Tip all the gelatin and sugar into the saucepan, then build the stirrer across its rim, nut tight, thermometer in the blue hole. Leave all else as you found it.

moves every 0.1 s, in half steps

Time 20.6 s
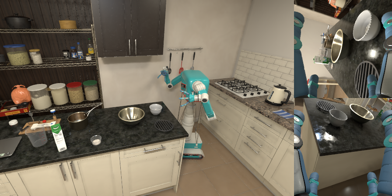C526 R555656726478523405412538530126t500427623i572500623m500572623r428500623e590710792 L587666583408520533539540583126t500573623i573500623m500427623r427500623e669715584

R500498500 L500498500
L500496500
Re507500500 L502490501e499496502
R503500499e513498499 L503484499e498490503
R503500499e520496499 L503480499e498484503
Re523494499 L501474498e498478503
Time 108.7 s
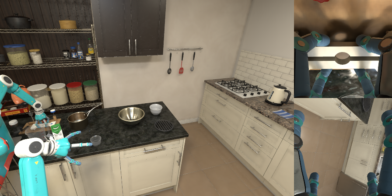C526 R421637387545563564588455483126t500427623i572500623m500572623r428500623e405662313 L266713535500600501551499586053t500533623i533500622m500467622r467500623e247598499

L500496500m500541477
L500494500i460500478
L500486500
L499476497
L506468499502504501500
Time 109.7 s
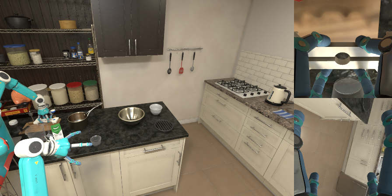C526 R421637387545562564588455483126t500427623i572500623m500572623r428500623e405662313 L278699536500600501564499577052t500533622i533500622m500467622r467500623e248591497

L585450503500532500500
L587450504500532500500
L586450505500530500500
L586450505500530500500
L586452505500532500500
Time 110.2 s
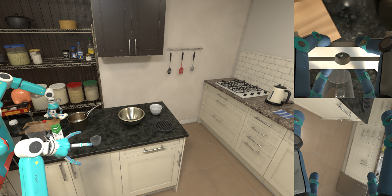C526 R421637387545563564588455483126t500427623i572500623m500572623r428500623e405662313 L300687537500600501582500558052t500533622i533500622m500467622r467500623e251596500

L586452505500532500500
L586456505500534500500
L587464511501538498500
L587480518501544498500e566550524
L587496525500552500500
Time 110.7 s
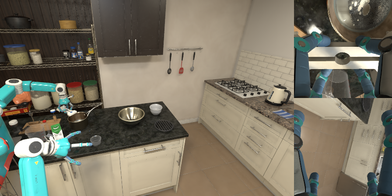C526 R421637387545562564588455483126t500427623i572500623m500572623r428500623e405662313 L327677540500600501598500522052t500533622i533500622m500467622r467500622e264609507

L589506529500556500500
L589514532500560500500
L581514531503556499500
L567512526503548499500
L547508520501536498500
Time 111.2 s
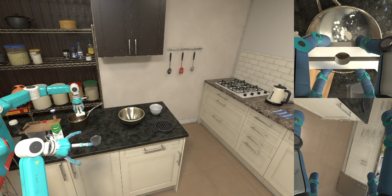C526 R421637387545563564588455483126t500427623i572500623m500572623r428500623e405662313 L350680549500600500595500470052t500533622i533500622m500467622r467500622e289621508

L526504511500520500500
L509500504500508500500
hold
hold
hold
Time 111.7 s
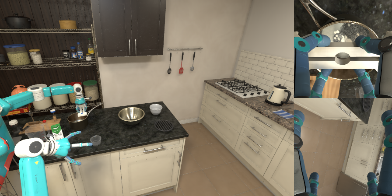C526 R421637387545563564588455483126t500427623i572500623m500572623r428500623e405662313 L354681550500600500592500461052t500533622i533500622m500467622r467500622e295622507

hold
hold
L497496501
hold
hold
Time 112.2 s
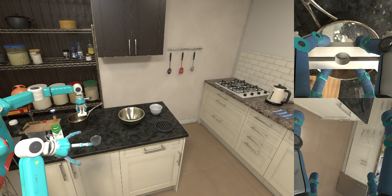C526 R421637387545563564588455483126t500427623i572500623m500572623r428500623e405662313 L354681550500600500592500461052t500533622i533500622m500467622r467500622e295622508

hold
L495500497
L487502494
L477508487
L466516482
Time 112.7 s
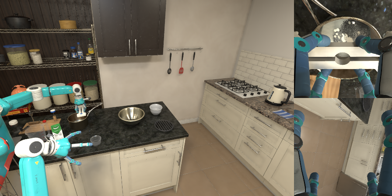C526 R421637387545563564588455483126t500427623i572500623m500572623r428500623e405662313 L351683549500600500592500461052t500533622i533500622m500467622r467500622e291623508

L461520478499500502500
L466518479
L476512486
L486504493
L493500495
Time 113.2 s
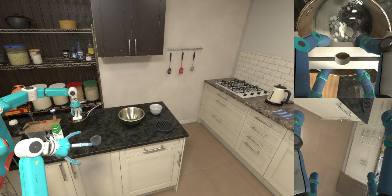C526 R421637387545563564588455483126t500427623i572500623m500572623r428500623e405662313 L344687545499600500592501461052t500533622i533500622m500467622r467500622e282623509

hold
hold
hold
hold
L499498497
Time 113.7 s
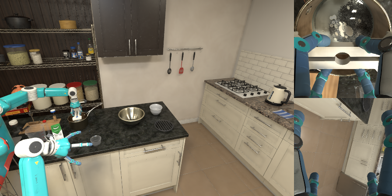C526 R421637387545563564588455483126t500427623i572500623m500572623r428500623e405662313 L344688545499600500592501461052t500533622i533500622m500467622r467500622e282623509

L498500496498500499500
L497504498
L497506501
L498508499
L498508499
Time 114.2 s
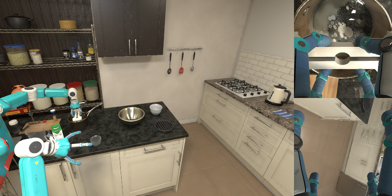C526 R421637387545563564588455483126t500427623i572500623m500572623r428500623e405662313 L344690544500600499592500461052t500533622i533500622m500467622r467500622e282623509

L498508499
L498508499
L498506499
L498506499
L498508499
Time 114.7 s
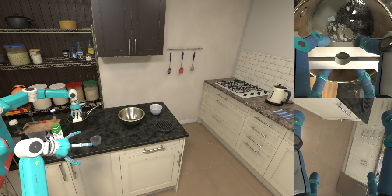C526 R421637387545563564588455483126t500427623i572500623m500572623r428500623e405662313 L344692544500600499592500461052t500533622i533500622m500467622r467500622e282625508

L498508499
L498506499
L498504499
L498504499
Lt500471487i460499478m499540477r541499476
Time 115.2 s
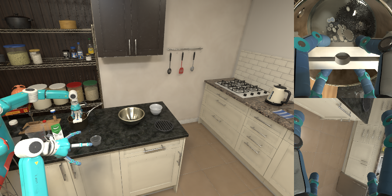C526 R421637387545562564588455483126t500427623i572500623m500572623r428500623e405662313 L344694544500600499592500461052t500533622i533500622m500467622r467500622e283626508

L498496499
hold
L500498500
hold
hold
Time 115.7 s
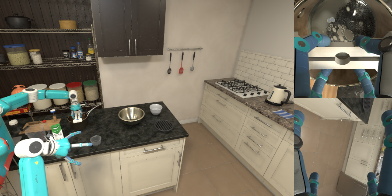C526 R421637387545563564588455483126t500427623i572500623m500572623r428500623e405662313 L344694544499600499592500461052t500533622i533500622m500467622r467500622e283626508

hold
Lt500482494i474499490m499527490r527499489
Lt500497499i495500499m500505499r505500499
Lt500501500i501500500m500499500r499500500
Lt500502500i502500500m500498500r498500500
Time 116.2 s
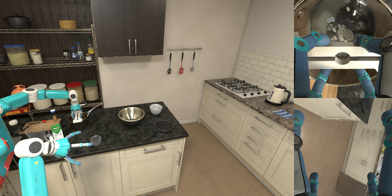C526 R421637387545563564588455483126t500427623i572500623m500572623r428500623e405662313 L344694544499600499592500461056t500535623i535500622m500465623r465500623e283626508

L498496499t500503500i502500500m500498500r498500500
L498490499t500506500i505500500m500495500r494500500
L498480499t500509500i509500500m500491500r491500500
L497468501i509500500m500491500
L491460499499496502500t500504500i505500500m500495500r496500500
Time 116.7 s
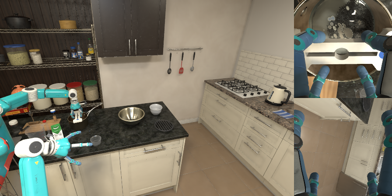C526 R421637387545563564588455483126t500427623i572500623m500572623r428500623e405662313 L344691544500600499592500461073t500543623i543500623m500457623r457500623e282624509

L483460496497490505500
L465470495493478507500
L442482492489466509500t500499500
L419494491484454513500
L404504488480444518500
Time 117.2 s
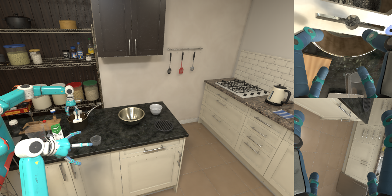C526 R421637387545563564588455483126t500427623i572500623m500572623r428500623e405662313 L334684543494599491598504481075t500544623i544500623m500456623r456500623e275619509

L400508487480440518500
L400508487480440518500
L398508486478440519500
L398508486478440519500
L398510486482440519500
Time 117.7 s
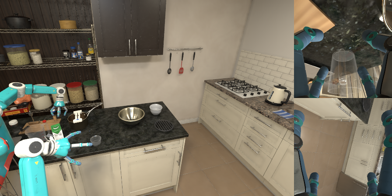C526 R421637387545563564588455483126t500427623i572500623m500572623r428500623e405662313 L303687538490593464588525540075t500544623i544500623m500456623r456500623e261614507

L398510486486440517500
L397508480493440514500
L400506475501440513500
L401506471510442514500
L402508467517442514500
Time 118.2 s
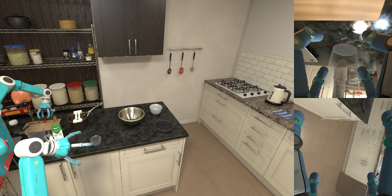C526 R421637387545563564588455483126t500427623i572500623m500572623r428500623e405662313 L276690532501591459548535580075t500544623i544500623m500456623r456500623e249599500

L403508465521442512500
L404508466521442512500
L405508469521442512500
L404508471523442513500
L405506469523442513500
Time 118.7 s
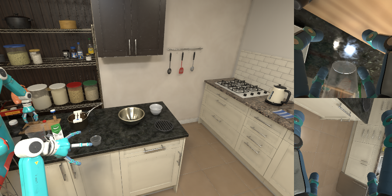C526 R421637387545563564588455483126t500427623i572500623m500572623r428500623e405662313 L249693523506598481493519598075t500544623i544500623m500456623r456500623e249580493

L408506468523446513500
L420506475518452512500
L436504480513462509500
L460502487508476506500
L480500494505488503500
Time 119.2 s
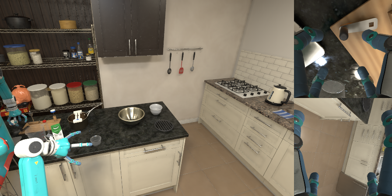C526 R421637387545562564588455483126t500427623i572500623m500572623r428500623e405662313 L229694517501600498454502589075t500544623i544500623m500456623r456500623e248577490

L492500497
hold
L500498500500500500500
hold
hold
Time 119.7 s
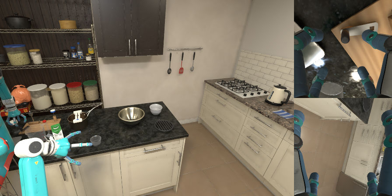C526 R421637387545563564588455483126t500427623i572500623m500572623r428500623e405662313 L228694517500600499452500588075t500544623i544500623m500456623r456500623e247577489

hold
L500502500t500492500i492500500m500508500r508500500
L500506500t500488500i488500500m500512500r512500500
L499516502t500488500i488500500m500512500r512500500
L499524502501500498500t500489500i488500500m500512500r512500500
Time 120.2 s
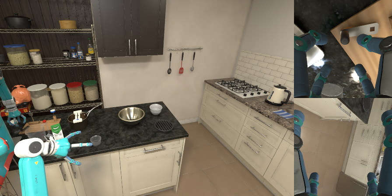C526 R421637387545562564588455483126t500427623i572500623m500572623r428500623e405662313 L228697517500600499452500588055t500533623i535500623m500465623r465500623e247578490

L501530503t500489500i489500500m500511500r512500500
L499532504t500490500i489500500m500511500r511500500
L498530503502500501500t500497499i495500499m500505499r505500499
L500526500t500487495i481500492m500519492r519500492
L500520500t500499500i498500500m500503500r502500500
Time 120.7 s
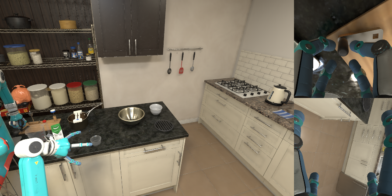C526 R421637387545563564588455483126t500427623i572500623m500572623r428500623e405662313 L228705518500600500452500588028t500521622i521500621m500479621r480500621e245585493

L500516500t500491497i487500495m500513495r513500495
L500510500t500504503i505500504m500495504r494500504
L500504500t500497499i495500498m500505498r505500498
Lt500505503i506500504m500493504r493500504
Lm500495502r495500502
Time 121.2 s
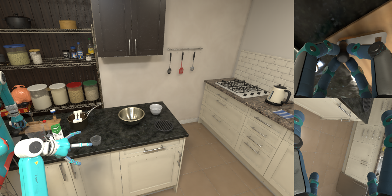C526 R421637387545562564588455483126t500427623i572500623m500572623r428500623e405662313 L228708518500600500453500588019t500517621i516500621m500485621r485500621e245588494

hold
L498498499i502500501
hold
hold
Lt500495499i495500499m500504500r504500500
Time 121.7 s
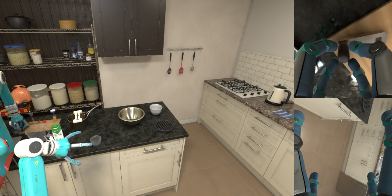C526 R421637387545563564588455483126t500427623i572500623m500572623r428500623e405662313 L228708518500600500453500588028t500521624i520500624m500480623r480500623e245588494

Lt500494499i494500499r505500500
Lt500494500i494500500m500505500r505500500
Lt500496500i495500500m500505500r505500500
Lt500496500i495500500m500505500r505500500
Li494500500m500505500r506500500
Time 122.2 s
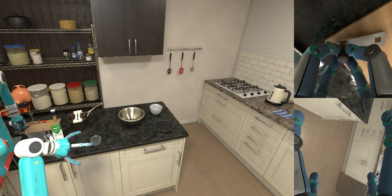C526 R421637387545562564588455483126t500427623i572500623m500572623r428500623e405662313 L228708518500600500453500588015t500514624i514500624m500485624r485500624e245588494

Lt500496498i494500497m500505497r506500497
Lt500490494i485500491m500515491r515500491
Lt500484490i476500484m500523485r524500484
Lt500483490i475500483m500524484r525500483
Lt500484490
L500494500
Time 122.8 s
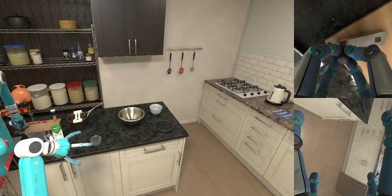C526 R421637387545563564588455483126t500427623i572500623m500572623r428500623e405662313 L228708518500600500453500588012t500512622i512500623m500487622r487500623e245588494

L500490500
L497480501501502498500
L494470501501508498500
L488460507500524500500
L478454511500544500500
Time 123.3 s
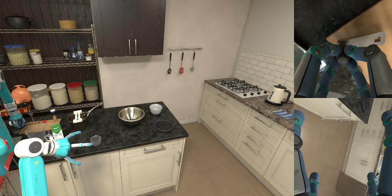C526 R421637387545562564588455483126t500427623i572500623m500572623r428500623e405662313 L227702519501600501460500592012t500512622i512500623m500487622r487500623e245583492

L466448521502566501500
L459446525502584501500
L453446526502594501500e480484479
L452446530502598501500
L460446533502598501500
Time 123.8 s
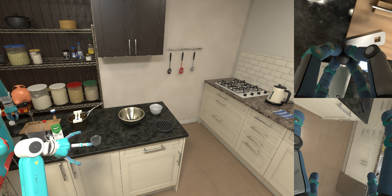C526 R421637387545562564588455483126t500427623i572500623m500572623r428500623e405662313 L216688526499600501537499593012t500512622i512500623m500487622r487500623e242578487

L471446536502600501500
L496446545502600501500
L519446554502600501500
L539446563502600501500
L552444569502600501500
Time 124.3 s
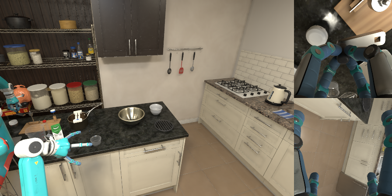C526 R421637387545562564588455483126t500427623i572500623m500572623r428500623e405662313 L216675537499600502595500532012t500512622i512500623m500487622r487500623e240576484

L558444571502598501500
L559448567502596501500
L550454558502582501500
L539462546502566501500
L524474529500542500500
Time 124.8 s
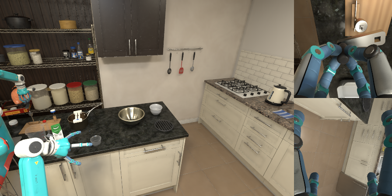C526 R421637387545563564588455483126t500427623i572500623m500572623r428500623e405662313 L231661556499600504583503445012t500512622i512500623m500487622r487500623e241579487

L513486516500522500500
L505494506500508500500
L500498500500502500500
hold
hold
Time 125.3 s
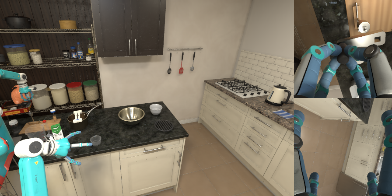C526 R421637387545563564588455483126t500427623i572500623m500572623r428500623e405662313 L233659558499600504577503436012t500512622i512500623m500487622r487500623e241581489

hold
L498498499
L498502499
L499506502
L499508502500502500500
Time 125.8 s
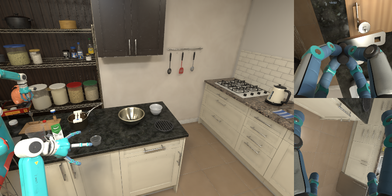C526 R421637387545562564588455483126t500427623i572500623m500572623r428500623e405662313 L233660558499600504577503437012t500512622i512500623m500487622r487500623e242581489

L499508502
L499508502499502502500
L499508502
L500508500
L498508499500502500500
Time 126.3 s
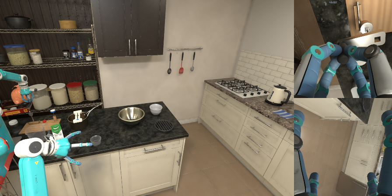C526 R421637387545563564588455483126t500427623i572500623m500572623r428500623e405662313 L233663559498600503576503435012t500512622i512500623m500487622r487500623e242583490

L497508501
L499508502
L499508502500502500500
L497508501
L497506501501502503500
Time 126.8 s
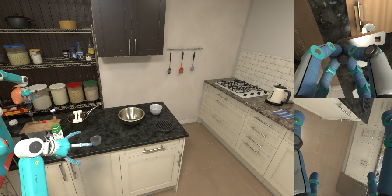C526 R421637387545563564588455483126t500427623i572500623m500572623r428500623e405662313 L232667559498600503575503434012t500512622i512500623m500487622r487500623e243584491

L499508502m499523486r525500483
L500508500
L499508502
L499508502500502500500
L497508501
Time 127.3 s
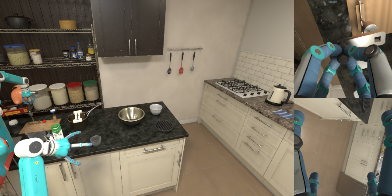C526 R421637387545563564588455483126t500427623i572500623m500572623r428500623e405662313 L232670560497600503574504433012t500512622i512500623m500487622r487500623e243586493

L498508499
L498508499
L498508499
L500508500
L500508500
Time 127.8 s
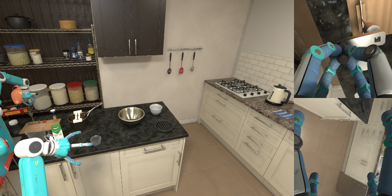C526 R421637387545563564588455483126t500427623i572500623m500572623r428500623e405662313 L232673560497600503574504433012t500512622i512500623m500487622r487500623e244587494

L500508500
L498508499
L498508499
L498508499
L498506499
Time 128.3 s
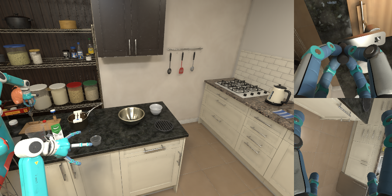C526 R421637387545563564588455483126t500427623i572500623m500572623r428500623e405662313 L232676560497600504574505433012t500512622i512500623m500487622r487500623e244589494

L500504500
hold
L498498499
hold
hold
